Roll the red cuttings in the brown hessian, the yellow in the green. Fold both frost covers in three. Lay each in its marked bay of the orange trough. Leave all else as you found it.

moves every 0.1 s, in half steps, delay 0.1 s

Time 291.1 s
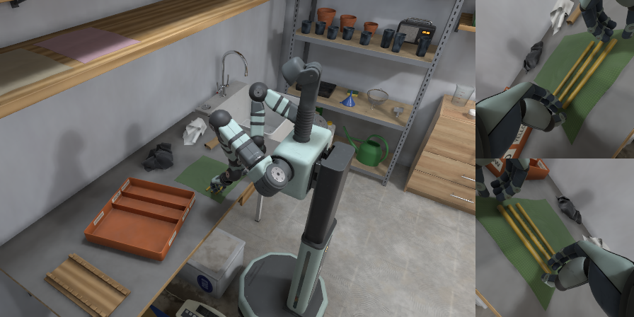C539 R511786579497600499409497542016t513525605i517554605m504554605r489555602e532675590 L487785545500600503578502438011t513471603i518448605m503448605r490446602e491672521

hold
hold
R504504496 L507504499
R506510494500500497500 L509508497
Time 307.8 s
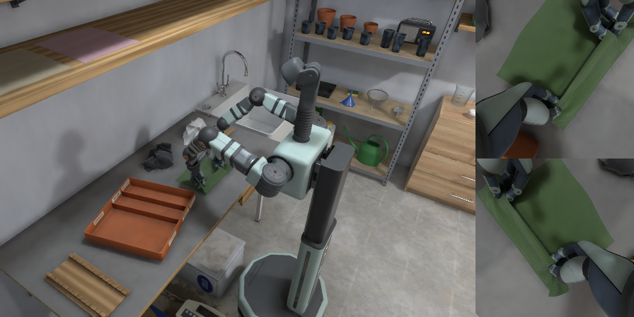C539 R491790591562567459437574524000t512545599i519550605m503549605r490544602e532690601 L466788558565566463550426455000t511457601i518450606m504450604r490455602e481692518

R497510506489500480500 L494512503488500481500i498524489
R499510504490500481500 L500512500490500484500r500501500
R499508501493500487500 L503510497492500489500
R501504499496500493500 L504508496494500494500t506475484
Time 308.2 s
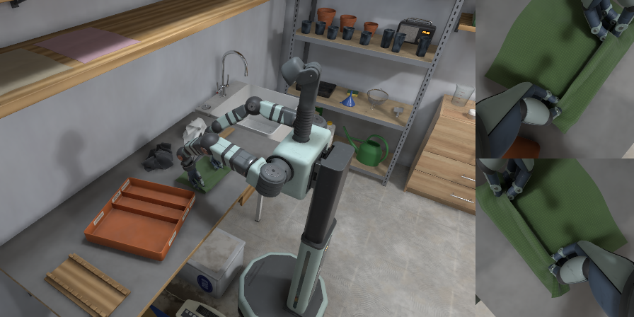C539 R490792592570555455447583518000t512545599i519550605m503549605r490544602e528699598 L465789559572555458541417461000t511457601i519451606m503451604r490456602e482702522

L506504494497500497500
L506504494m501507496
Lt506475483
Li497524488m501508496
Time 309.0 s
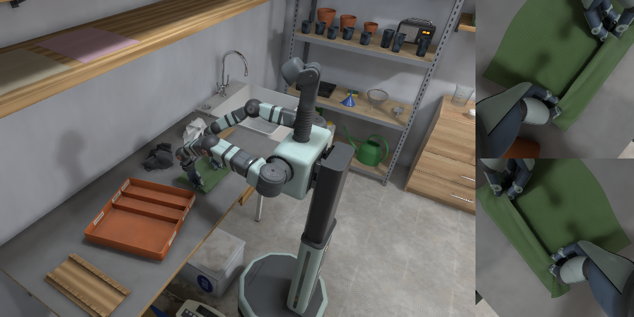C539 R490792592571554454448584518000t512545599i519550605m503549605r490544602e528700597 L465789559573554458540417462000t511457601i519451606m504451604r490456602e483703523

hold
hold
hold
hold
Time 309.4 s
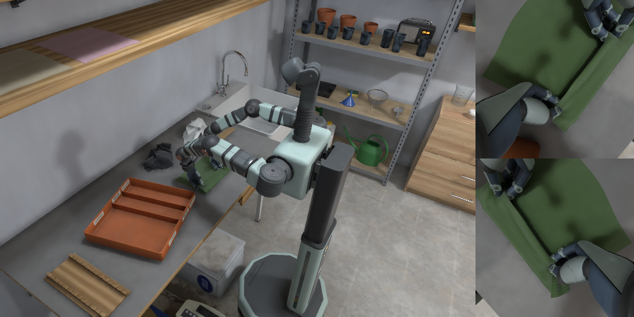C539 R490792592571554454448584518000t512545599i519550605m503549605r490544602e528700597 L465789559572554458540417462000t511457601i519451606m504451604r490456602e483703523

hold
hold
hold
hold
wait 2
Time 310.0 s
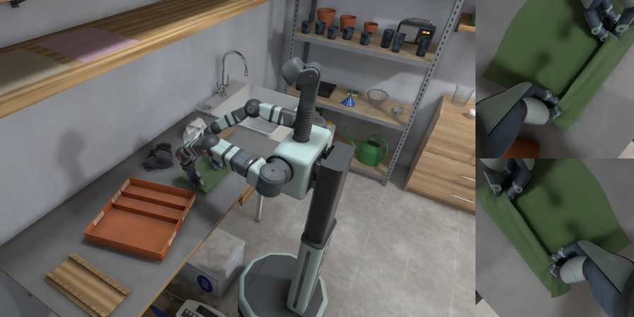C539 R490792592571554454448584518000t512545599i519550605m503549605r490544602e528700597 L465789559572554458540417462000t511457601i519451606m504451604r490456602e483703523

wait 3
R504498501
R504496501t504518488i497481491 L507502496
R503494503t503512494i497485494m500492497 Lt505482490i498519492m500506498
R501492501t503509496i497487495m500493497 L506500497t502499499i498509497m500503500r500497501
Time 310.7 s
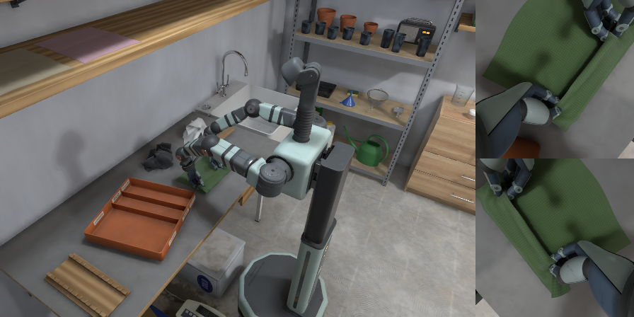C539 R490792592571554454448584518000t512545599i520550605m503549605r490544602e528700597 L465789559572554458540417462000t511457601i519451606m504451604r490456602e483703523

R501490501501502501500t502504499i497490497m500495498r500501500 L504498496499500499500t502512503i500501499m500500501r500494500
Rt501493503i499494499m501498499r500503500 L504498493t504513504m500501500r500496500
R503492500t501483505i499501500m501503500r500508500 L504498496t503517504i501497499m500498500r500494500
Rt501485504i498498499m501500499r500504500 L504496499t501509502i500498500m500499500r500498500
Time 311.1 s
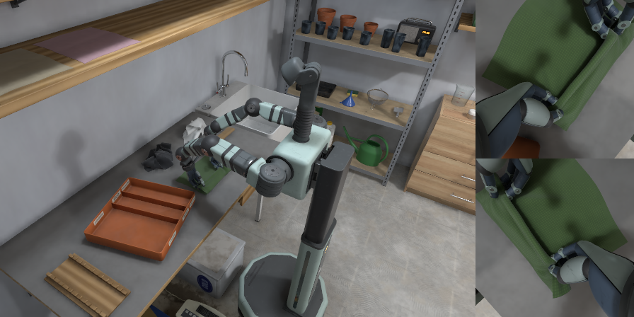C539 R490790592570554454448583519000t512542601i519550606m503549606r490546602e528699598 L465789558573553457539416462003t513467604i518452605m503451605r490452602e483703523

R501494499t501483503i499502499m500503500r500505500 Lt500506500i500495500m500496500r500496500
R501496499t500494501i499500500m500501500r500501500 L501494499t500500499i500499500m500499500r500499500
R500494500t500495500i500504500m500504500r500504500 L499492499501500501500t500502499i500496500m500496500r500496500
R496492501501500501500t499500500i500502500m500502500r500502500 L496492501t499500500i500499500m500498500r500498500
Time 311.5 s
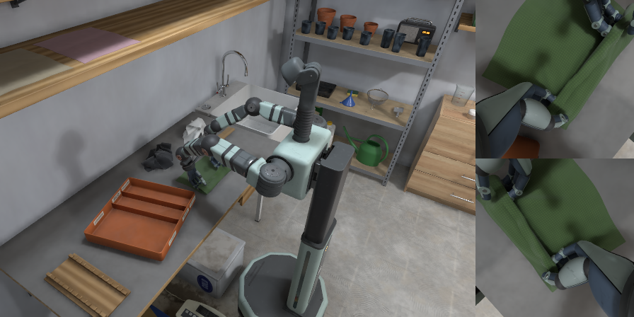C539 R490790593570554454448583519012t513526605i517551605m503551605r490551602e528698598 L465788559573553457539416462014t513474605i518448605m503448605r490448602e483702523

R489490505504500504500t500497500i500505500m500505500r500505500 L490492507503500506500t500504500i500495500m500495500r500495500
R486488508504500507500t500499500i500502500m500501500r500502500 L484490510504500507500t500502500i500498500m500498500r500498500
R486486511506500509500t500496500i500505500m500504500r500504500 L484486510506500509500t500505500i500495500m500495500r500495500
R487484510507500510500t500499500i500501500m500501500r500501500 L487484510508500511500t500502500i500499500m500499500r500499500
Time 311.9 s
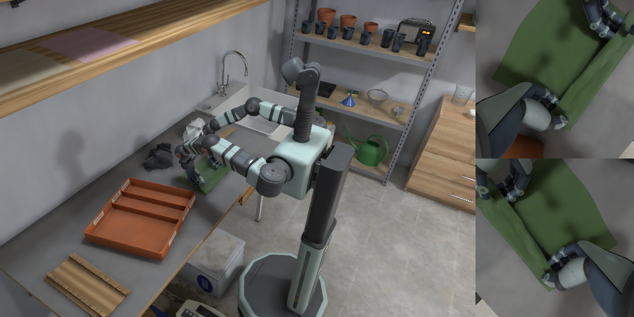C539 R487788594569557455446581520018t512524605i517555605m503555605r490555602e528698597 L462787560571557458542418461020t513477604i518445605m503444605r490444602e483702523

R493482504508500514500t500496500i500504500m500504500r500504500 L493482504508500514500t500504500i500496500m500496500r500496500
R501480499510500516500t500499500i500501500m500501500r500501500 L500480497510500516500t500501500i500499500m500499500r500499500
R506476497511500517500t500495500i500504500m500504500r500504500 L504478496511500517500t500505500i500495500m500495500r500495500
R506476497512500519500t500499500i500501500m500501500r500501500 L504476496512500519500t500502500i500498500m500499500r500499500
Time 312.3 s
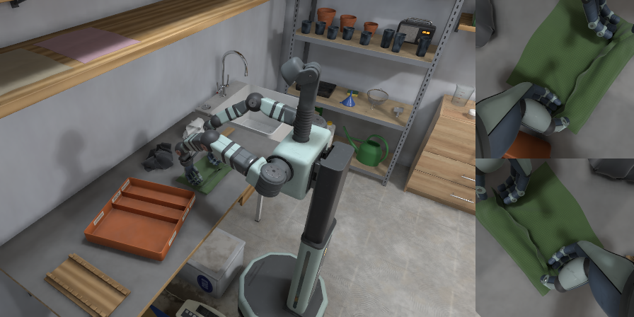C539 R485785595563566459438575525024t512521605i517558605m503558605r490558602e530691598 L460784562565566462549425456026t513480604i518441605m503441605r490441602e482694521

R503478497512500521500t500496500i500504500m500504500r500504500 L504476496514500520500t500505500i500496500m500496500r500496500
R503478497514500523500t500499500i500501500m500501500r500501500 L504478496514500523500t500501500i500499500m500499500r500499500
R506480497515500524500t500496500i500504500m500504500r500504500 L506480497515500524500t500504500i500496500m500495500r500495500
R507484496518500527500t500499500i500501500m500501500r500501500 L506482497517500526500t500501500i500499500m500499500r500499500
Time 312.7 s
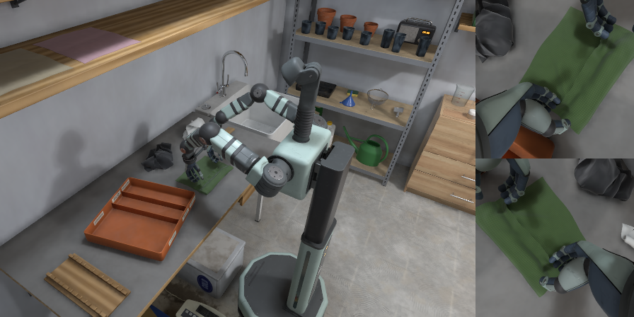C539 R485780595552579466427561531030t512518605i517561605m503561605r489561602e535680601 L460779561554578469560438449033t512484604i518438605m503438605r490437602e482682516

R509490494518500527500t500496500i500504500m500504500r500504500 L509488494518500527500t500505500i500496500m500496500r500496500
R511496492517500529500t501499500i500501500m500501500r500501500 L513496490518500527500t500502500i500499500m500499500r500499500
R519504488517500529500t501495500i500504500m500504500r500504500e515484510 L520504486518500527500t500505500i500496500m500496500r500496500
R526508483518500527500t500499500i500501500m500501500r500501500e510488507 L526506483517500529500t500501500i500499500m500499500r500499500e500482486
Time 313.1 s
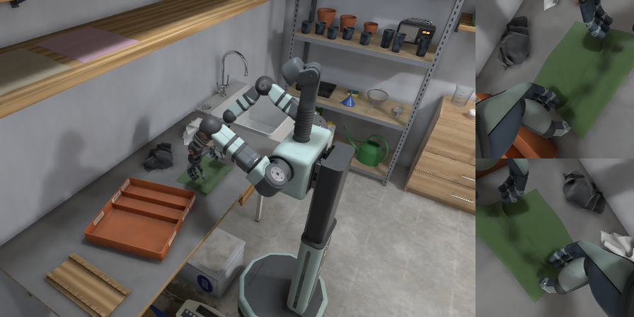C539 R486779595534591477417541538036t512516605i517564605m503564605r489564602e540672602 L461778561537591480570459442040t512487604i518435605m503435605r490434602e483673511

R531512481518500527500t500496500i500504500m500504500r500504500 L531508481517500529500t500504500i500496500m500496500r500496500e500490492
R533514479517500526500t500493500i500506500m500506500r500506500 L533512479517500526500t500506500i500493500m500494500r500493500e503496500
R529514483514500520500t500491500i500508500m500508500r500508500 L529512481514500520500m500494500
R520510489510500516500 L520508486510500516500
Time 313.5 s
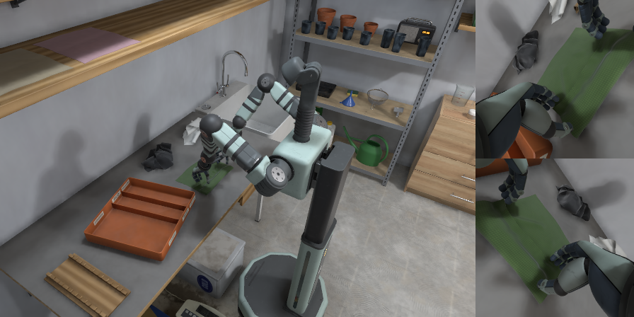C539 R492782591513599490411516542046t513510605i518569605m503569605r489569602e541670602 L467781557515599492577483438050t512492604i518429605m503429605r490429602e484670509

R510506493506500509500 L510504493506500509500
Rt500499500 L504502499
R501500499
hold
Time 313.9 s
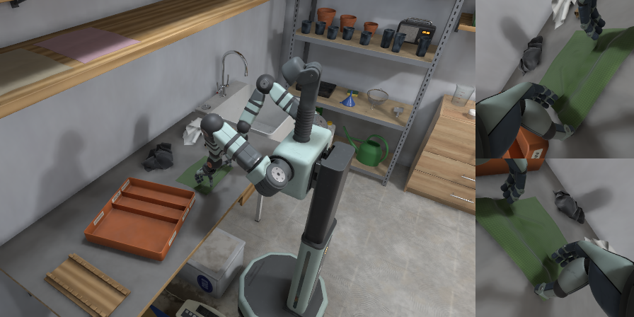C539 R493783590508599494410510542056t513505605i518573605m503573605r489574602e540670601 L469782556510599496578490438055t512494604i518427605m503427605r490426602e484670510

Rt500499500i500502500m500502500r500502500 Lt501501500m500499500
R501504499500500503500 L504504499501500501500t501502500i500499500m500498500r500499500
R500510497501500504500t500498500 L504510501504500504500t500501500m500499500
R499518496503498506500t500497500i500503500m500503500r500503500 L504516501504500507500t500504500i500496500m500497500r500497500
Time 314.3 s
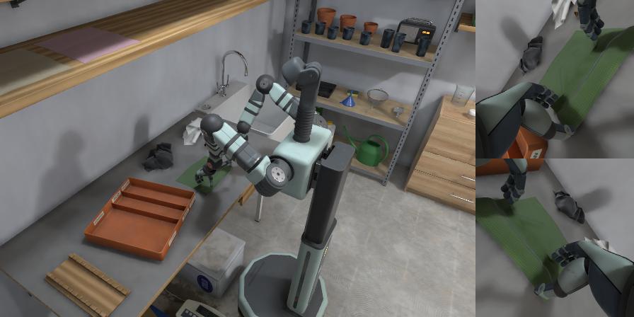C539 R493784590506600494410508542058t512504605i518575605m503575605r489575602e539672602 L469783556508600497578492438057t513495604i518426605m503426605r490425602e484671511

R496524496504498507500t500498500i500502500m500502500r500502500 L504520501504500507500t500501500i500499500m500499500r500499500
R497528497504500507500t500497500i500503500m500503500r500503500 L504524501504500507500t500504500i500496500m500496500r500496500
R499528499504500507500 L504524501506500506500
R500522497t500498500 L503520500
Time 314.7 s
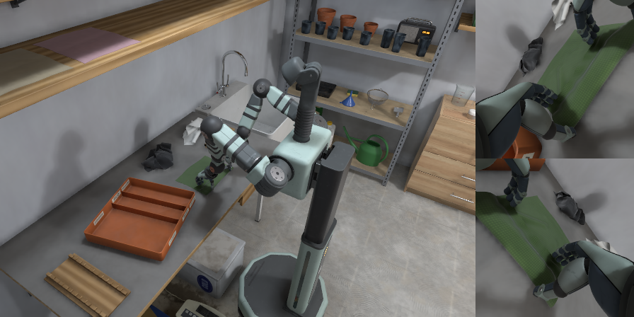C539 R492790589501600497409503542064t512501605i518578605m503578605r489578602e536677601 L469788557503600500578498438064t513499604i518422605m503422605r490422602e484676514

R500516497 L501516499501500501500
R501512499 L501514499500500503500
R503512500500500503500 L503512500
R503510500 L503508500
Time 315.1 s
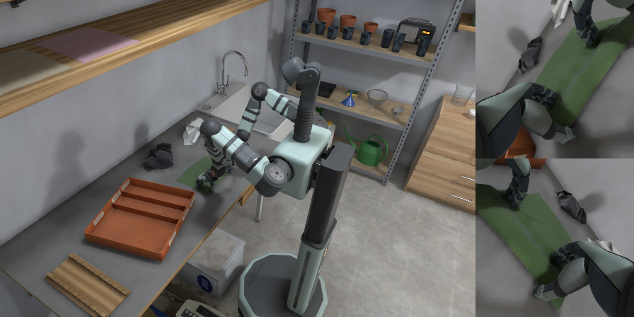C539 R492793589501600497409502541065t512500605i518578605m503578605r489579602e535680601 L469791557502600501578499438066t513500604i518421605m503422605r490421602e483679515

R501506499 L501506499
hold
hold
hold
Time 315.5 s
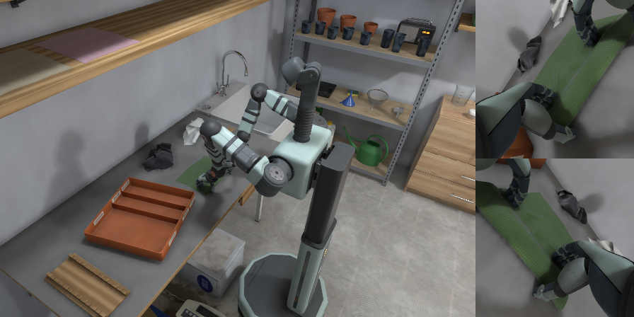C539 R492794589500600497409501541065t512500605i518578605m503578605r489579602e534681601 L469792557502600501578499438066t513500604i518421605m503421605r490421602e483680516

hold
R503500500
Lm501500500
R501502499 L501502499
hold
R501502499 L503500500
hold
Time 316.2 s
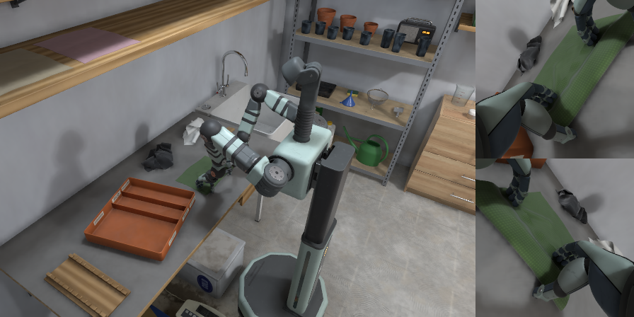C539 R492795589500600497409501541065t512500605i518578605m503578605r489579602e534682601 L469793557502600501578499438066t513500604i518421605m504422605r490421602e483680516

R501502499
R501502499 Lm500499500
hold
R501502499
Lm500500501
Rm501501500
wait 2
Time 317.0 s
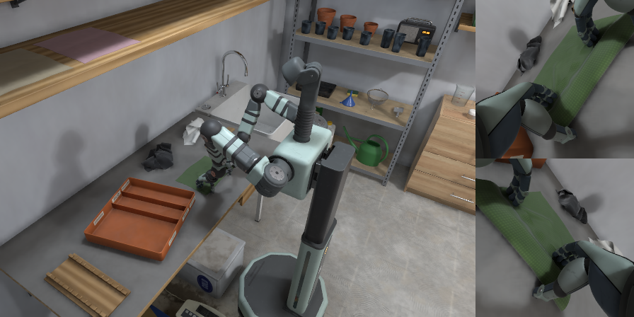C539 R492795589499600497409501542066t512500605i518578605m503578605r489579602e534682601 L469792557502600501578499438066t513500604i518421605m503421605r490421602e483680516

Rt500501500i500498500m500499501r500499500 L501502499t500498500i500502500m500501500r500502500
Rt500502500m500499500r500496500 L503500497t500495501r500505500
R503500497t500507500i500496500m500497500r500494500 Lt500498500r500501500
Rt500502500i500498500m500497500r500498500 Lt500499500r500503500
R506500497t500501500i500498500m500498500r500498500 L503500497t500496500i500503500m500502500r500503500
Rm500497501r500501500 Lt500499500i500502500r500501500
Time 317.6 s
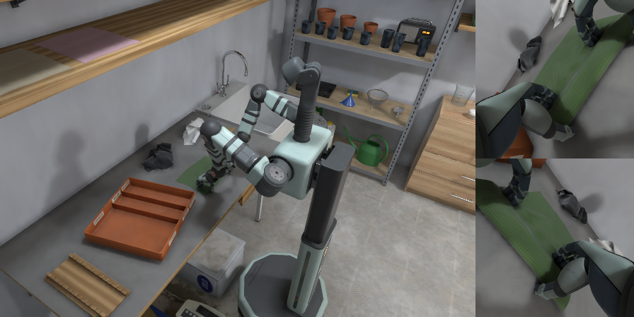C539 R492795589499600497409501542059t512504605i518575605m503578605r489574602e534682601 L469792557502600501578499438062t513497605i518423605m503422605r490424602e483680516

Rt500501500i500498500r500499500 Lt500498500i500503500m500505500r500501500
Rt501500500i500499500m500499500r500498500 L504500499t500498500m500502500r500503500
R503502497t500505500i500497500m500498500r500496500 L504500499t500493500i500505500m500502500r500504500
Rt500500499i500499500m500499500r500500499 Lt500500499i500501500m500502500r499500500
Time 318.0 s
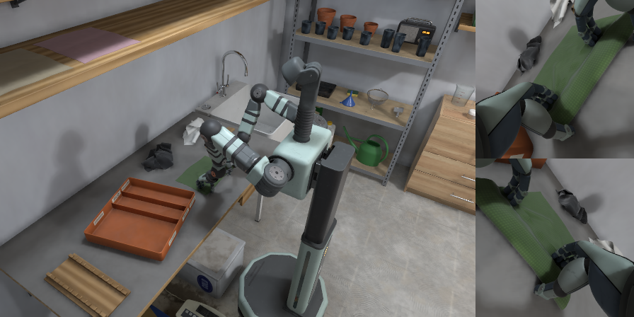C539 R492795589499600497409501541059t513504605i518574605m503577605r489573602e534682601 L470793557502600501578499438057t513494605i518426605m503424605r490427602e483680516

Rt500499500m500499500r500501500 Lt500499500i500502500r500501500
Rt500499500m500496500 Lt500503500i500499500m500504500r500498500
R504500499t500502500i500499500m500498500r500499500 Lt500501500i500501500m500502500r501500500
Rm500495500 L503502497t500499500m500501500
Rt500502500m500499500r500497500 Lt500495500i500503500m500501500r500504500
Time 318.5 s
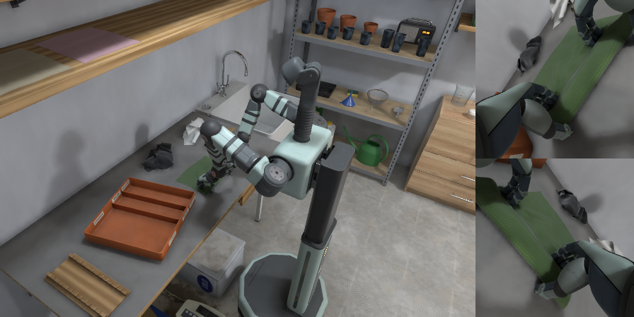C539 R493795589499600497409501541056t513506604i518572605m503577605r489573602e534682601 L470793557502600501578499438054t513493604i518428605m503425605r490428602e483680516

Rt500506500i500495500m500497500r500495500 L503500497t500499500i499500500r499500500
R503502497t500502500i500498500m500497500r500498500 Lt500499500i500501500m500505500r500501500
Rm500495501 L503500497i500501500
R503500497 Lm500505500r500501500
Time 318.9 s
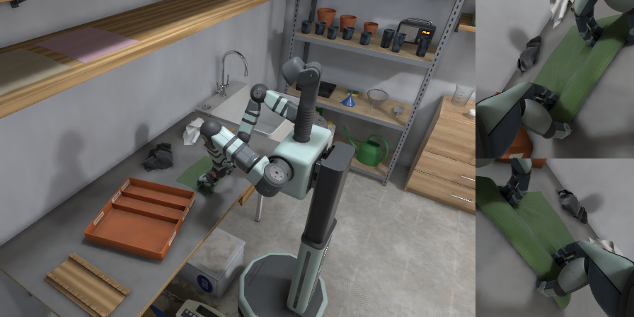C539 R493795589499600497409501542050t513510604i517570605m503575605r489569602e534682601 L470793557502600501578499438051t513491604i518429605m503426605r490429602e483680516

Rr500501500 L504500499t500495500i500503500m500500501r500504500
Rt500502500i500499500m501500500r500499500 Lt500492499i500504500m500500501r500504500
R506502497t500507500i500496500m500499500r500497500 Lt500499500i500502500m500503500r500502500
Rt500502500i500498500m500497500r500499500 Lt500499500i500502500m500502500r500502500
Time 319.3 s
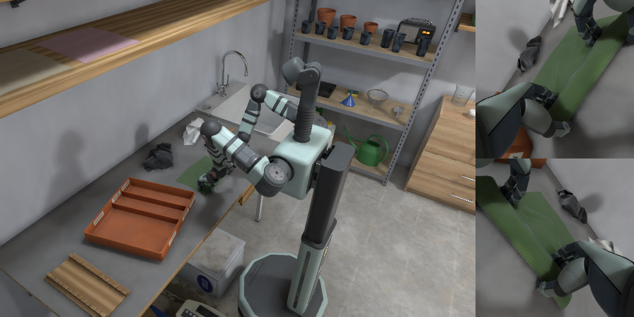C539 R493795589499600497409501542049t513510604i517569605m503574605r489569602e534682601 L470793557502600501578499438044t513486604i518432605m503428605r490432602e483680516

R503500497m500495500 Lt500495500i500505500m500504500r500504500
Rt500499500i500499500r500499500 L503500497t500493500
Rm500495500 Lt500493499i500505500m500504500r500503500
R504500496m500495500 Lt500493499i500506500m500504500r500503500
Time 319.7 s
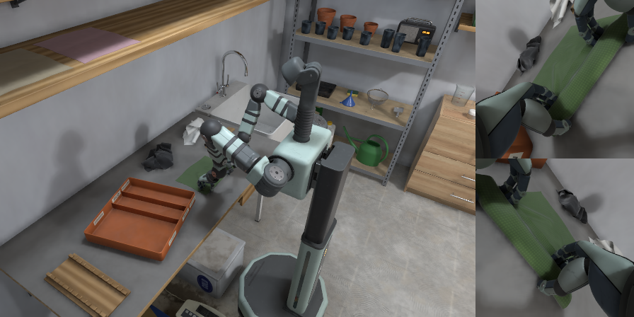C539 R493795589499600497409501542045t513512604i517567605m503572605r489568602e534682601 L470793556502600501578499438040t513484604i518433605m503430605r490436602e483680516

Rt500501500i500499500m500495500r500499500 L504500499t500496499i500505499
Rm501500500r500499500 Lt500498500r500502500
Rt500505500i500497500m500499500r500496500 Lt500499500r500502500
Rt500501500i500499500m500499500r500499500 Lt500499500i500504500
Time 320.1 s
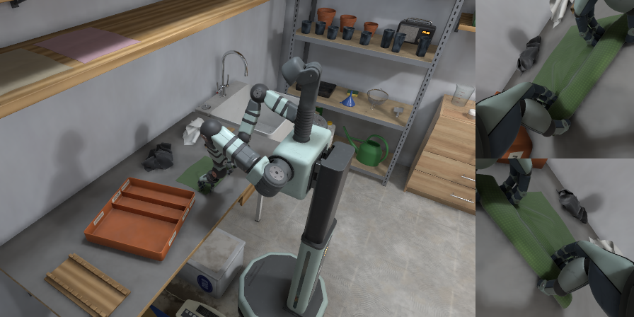C539 R493795588500600497409501541043t513513604i517566605m503569605r489567602e534682601 L470793556502600501578499438038t512484604i518433605m503433605r490438602e483680516

R501500499t500501500m500499500r500499500 Lt500499500
Rt500505500i500497500m500498500r500497500 Li500503500
Rt500506499i500496500m500497500 Lt500499500
Lt500499500m501500500
